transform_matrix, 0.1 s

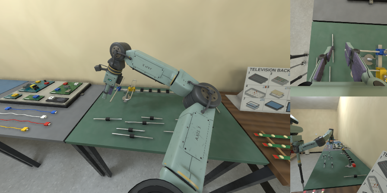R 612 332 188, -9 46 -88, 98 19 0, 39. Base. Camera 240 21 500, 77 19 -61, 24 -97 0
matrix: -0.167 0.982 -0.092 0.612 0.868 0.191 0.458 0.332 0.467 -0.003 -0.884 0.188; gripper: 0.039
base: 0.000 0.000 0.000

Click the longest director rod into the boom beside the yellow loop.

matrix: -0.168 0.982 -0.092 0.612 0.868 0.191 0.458 0.332 0.468 -0.003 -0.884 0.188
base: -0.001 -0.038 0.000
